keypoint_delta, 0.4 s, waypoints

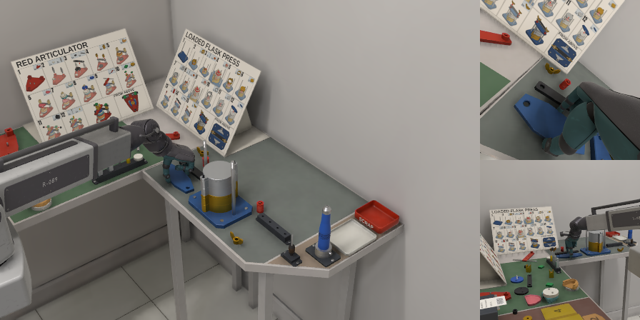R -195 1174 1598, -1 100 0, 85 1 52, 31, tips 15 5 124, 16 69 123, 7 33 79, -8 30 71, -16 31 62. Base. Camera 2029, -1 57 82, 100 1 0

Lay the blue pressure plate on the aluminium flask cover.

R501349498515501509488500492t501516498i502480495m500498492r500499492l501500496 B500500500
